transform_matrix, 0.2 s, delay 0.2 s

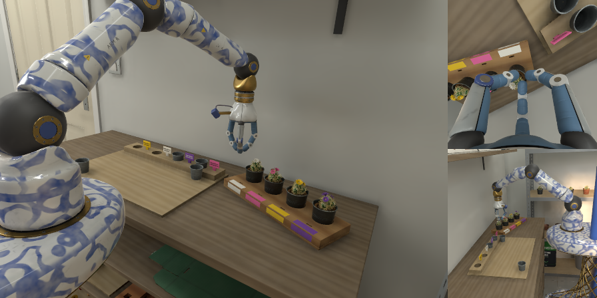R 601 -121 138, 0 -1 -100, 92 38 -1, 12, tips 0 -15 145, 12 7 144, -11 6 144. Base. Camera -167 -523 435, 81 49 -33, 53 -84 5
matrix: -0.384 0.923 -0.001 0.601 0.923 0.384 -0.010 -0.121 -0.009 -0.005 -1.000 0.138; gripper: 0.012; thumb: 0.000 -0.015 0.145; index: 0.012 0.007 0.144; middle: -0.011 0.006 0.144
base: 0.000 0.000 0.000

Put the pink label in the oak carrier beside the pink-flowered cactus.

matrix: -0.102 0.995 -0.005 0.606 0.995 0.102 -0.007 -0.054 -0.007 -0.006 -1.000 0.127; gripper: 0.009; thumb: 0.000 -0.014 0.145; index: 0.011 0.007 0.144; middle: -0.009 0.005 0.144
